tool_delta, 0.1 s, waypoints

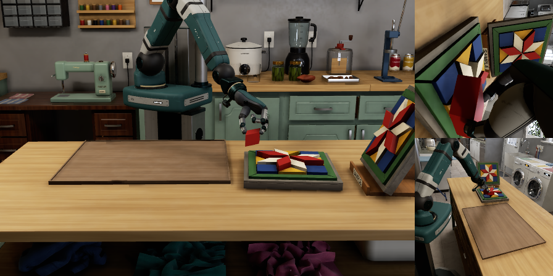R 144 388 1455, -11 70 -70, 99 1 -15, 22, tips 15 20 124, 15 72 125, 6 44 69. Base. Camera 506, 0 27 96, 100 1 0

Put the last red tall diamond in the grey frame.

R498592503493501495485t500503499i500496499m500500500 B500500500
